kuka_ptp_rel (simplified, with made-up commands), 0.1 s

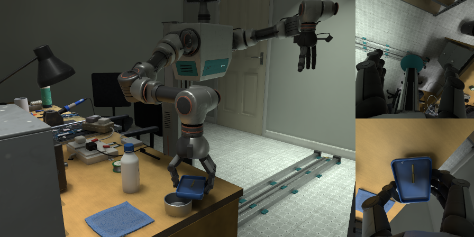R joints 6 67 -4 83 66 -90 -29, 438 -723 60, 0 0 -100, 91 42 0, 70, tips 0 -47 145, 23 41 147, 0 41 147, -23 41 147. L joints 101 10 -87 71 -81 98 -28, 559 -10 342, 0 0 -100, 0 -100 0, 126, tips 0 76 145, 23 -74 147, 0 -74 147, -23 -74 147. Torso joints 684. Camera 841 -1357 445, -56 79 -25, 82 58 -2

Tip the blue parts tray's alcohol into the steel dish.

R: PTP_REL {A1 -0.57, A2 0.04, A3 0.72, A4 0.00, A5 0.53, A6 0.36, A7 -0.26}
R: GRIP(55.6)
